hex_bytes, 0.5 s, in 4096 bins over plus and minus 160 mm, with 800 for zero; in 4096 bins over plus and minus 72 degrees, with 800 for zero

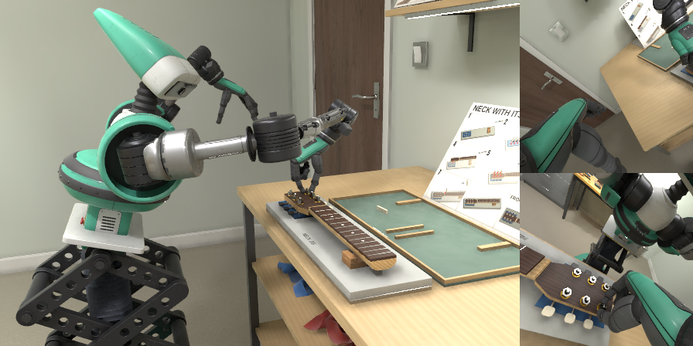R 109 366 1252, 0 100 0, -100 0 -8, 2, tips 15 33 124, 16 57 126, 6 44 73, -10 41 65, -21 39 58. L -83 209 1537, 0 100 0, -97 0 -26, 96, tips 15 12 123, 21 -106 124, 4 -106 125, -13 -107 122, -28 -104 102. Base. Camera 432, -1 25 97, 100 5 0

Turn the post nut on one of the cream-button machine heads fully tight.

7FE7FD7FD7FE805B5DFFF8038277F98017D37F48018037CE7F57FE7C98068027CC800800800800800800000800800800800800800800800800800800800800800800800800800
